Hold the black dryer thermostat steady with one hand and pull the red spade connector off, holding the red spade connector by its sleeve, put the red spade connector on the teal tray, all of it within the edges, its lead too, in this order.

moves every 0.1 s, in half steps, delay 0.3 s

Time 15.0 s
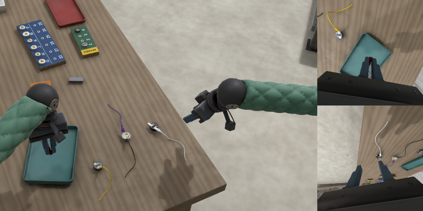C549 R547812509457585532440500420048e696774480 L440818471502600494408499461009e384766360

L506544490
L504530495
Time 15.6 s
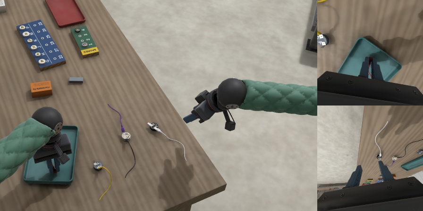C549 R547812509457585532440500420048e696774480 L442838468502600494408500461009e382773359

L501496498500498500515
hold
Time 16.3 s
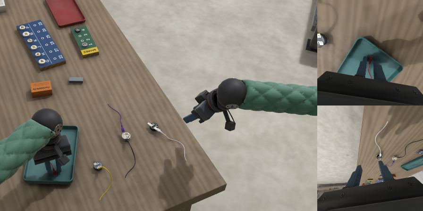C549 R547812509457585532440500420048e696774480 L442838468502600494408500461024e382773359

L503468499
L504444495500500500520
L506420490e504474500
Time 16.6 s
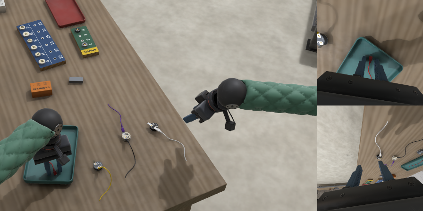C549 R547812509457585532440500420048e696774480 L442838468502600494408500461024e382773359

L508408479e505468493
L510406474e505472493
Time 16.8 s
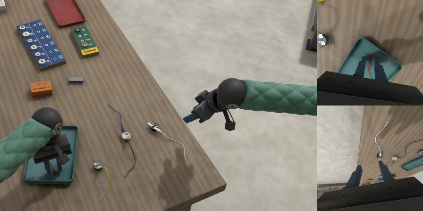C549 R547812509457585532440500420048e696774480 L442836467502600494408500461024e382772359

L510418474e504478495
L507442481
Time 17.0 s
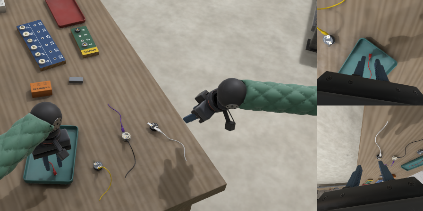C549 R547812509457585532440500420048e696774480 L442828467502600494408500461038e383770358

L504462489
L504482495
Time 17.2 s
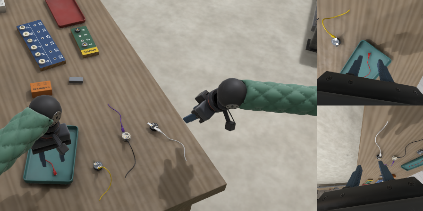C549 R547812509457585532440500420048e696774480 L443819464502600494408500461044e383767355

hold
hold
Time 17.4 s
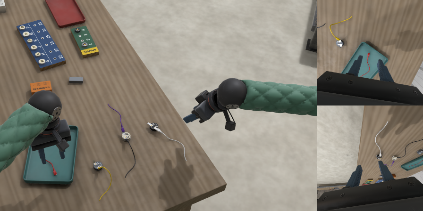C549 R547812509457585532440500420048e696774480 L444813462502600494408500461044e383765354

hold
hold
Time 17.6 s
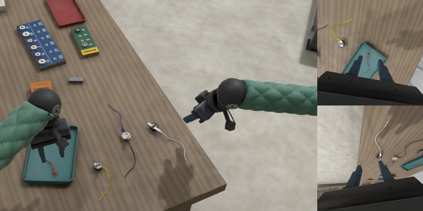C549 R547812509457585532440500420048e696774480 L444811462502600494408500461044e383764354

hold
hold
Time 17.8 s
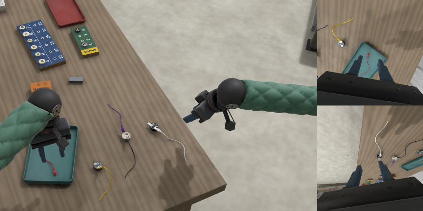C549 R547812509457585531440500420048e696774480 L444811462502600494408500461044e383764354

hold
hold
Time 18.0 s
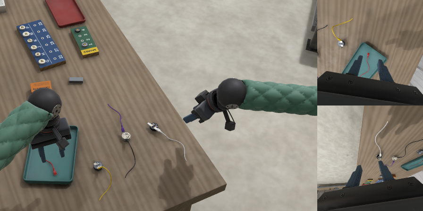C549 R547812509457585532440500420048e696774480 L444811462502600494408500461044e383764354

hold
hold
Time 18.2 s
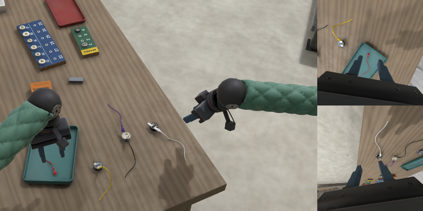C549 R547812509457585532440500420048e696774480 L444811462502600494408500461044e383764354

hold
hold
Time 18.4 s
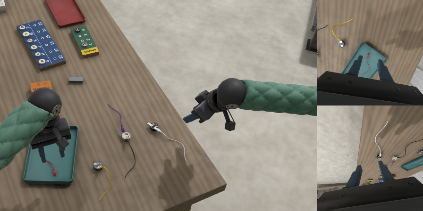C549 R547812509457585532440500420048e696774480 L444811462502600494408500461044e383764354

done
